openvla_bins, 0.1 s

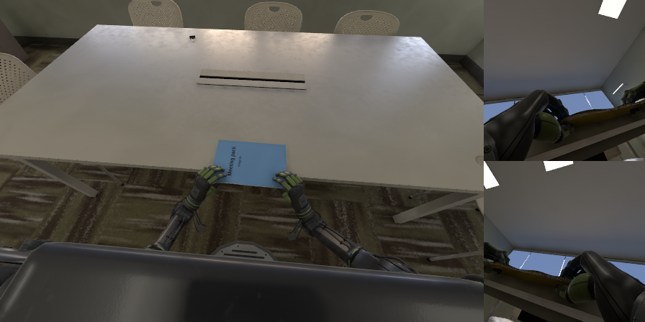R 132 73 690, -65 -58 49, 0 -65 -76, 6, tips 19 36 125, 21 53 123, 4 63 125, -13 64 122, -28 66 109. L -72 56 698, 76 -49 43, -1 65 76, 6, tips 19 -37 125, 22 -52 122, 4 -63 125, -13 -64 121, -28 -66 110. Base. Head 5 58. Camera 1379, 0 -54 -84

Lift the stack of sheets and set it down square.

128 128 128 128 128 128 59 126 118 128 128 140 130 128 132 128 128 132 128 128 132 128 128 128 128 128 128 128 68 126 139 128 127 115 130 128 122 128 128 123 128 128 123 128 128 128 128 128 128
